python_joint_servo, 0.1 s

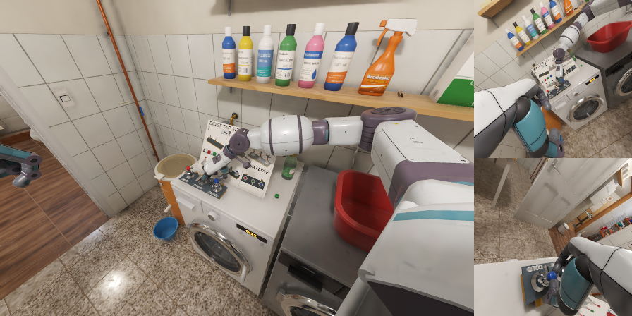R joints 102 69 -97 109 92 -38 -38, 675 -295 82, 22 -9 -97, 37 93 0, 5, tips 24 39 133, 27 73 134, 9 56 78. L joints 86 51 -33 117 98 -93 -8, 581 179 397, 0 0 -100, -35 94 0, 28, tips 24 -24 133, 25 -92 135, 9 -54 93. Torso joints 492. Base. Head -37 37. Camera 178 -52 622, 64 -48 -60, -60 -80 0
right.servo_j([1.785, 1.203, -1.695, 1.897, 1.606, -0.664, -0.661])
right.gripper.move(0.005)
right.move_thumb(0.024, 0.039, 0.133)
right.move_index(0.027, 0.073, 0.134)
right.move_middle(0.009, 0.056, 0.078)
left.servo_j([1.502, 0.886, -0.584, 2.048, 1.710, -1.621, -0.138])
left.gripper.move(0.028)
left.move_thumb(0.024, -0.024, 0.133)
left.move_index(0.025, -0.092, 0.135)
left.move_middle(0.009, -0.054, 0.093)
torso.move(0.492)
base.move(0.000, 0.000, 0.000)
head.move(-0.641, 0.643)

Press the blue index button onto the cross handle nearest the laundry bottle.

right.servo_j([1.789, 1.205, -1.689, 1.902, 1.606, -0.672, -0.657])
right.gripper.move(0.000)
right.move_thumb(0.026, 0.052, 0.127)
right.move_index(0.029, 0.062, 0.130)
right.move_middle(0.009, 0.056, 0.079)
left.servo_j([1.502, 0.886, -0.583, 2.049, 1.711, -1.621, -0.138])
left.move_index(0.024, -0.092, 0.136)
left.move_middle(0.009, -0.055, 0.092)
head.move(-0.640, 0.643)
